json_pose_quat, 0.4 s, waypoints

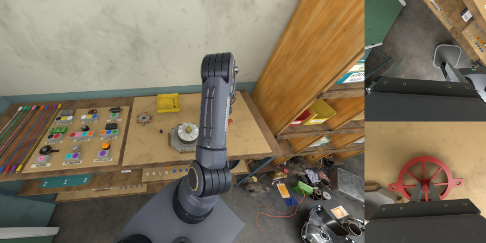R 268 -592 55, 0 0 -100, -60 -80 0, 21. L 326 440 327, 0 0 -100, 0 -100 0, 110. Base. Head -43 52. Camera 27 -52 739, 45 -42 -79, -68 -73 0
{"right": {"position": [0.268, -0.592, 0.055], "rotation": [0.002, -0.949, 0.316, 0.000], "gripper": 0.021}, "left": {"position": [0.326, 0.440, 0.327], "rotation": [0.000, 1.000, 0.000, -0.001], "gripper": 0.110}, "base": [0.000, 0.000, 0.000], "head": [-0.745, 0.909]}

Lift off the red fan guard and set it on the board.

{"right": {"position": [0.268, -0.591, 0.050], "rotation": [0.000, -0.949, 0.315, 0.001], "gripper": 0.038}, "left": {"position": [0.325, 0.440, 0.327]}, "base": [0.000, 0.000, 0.001]}
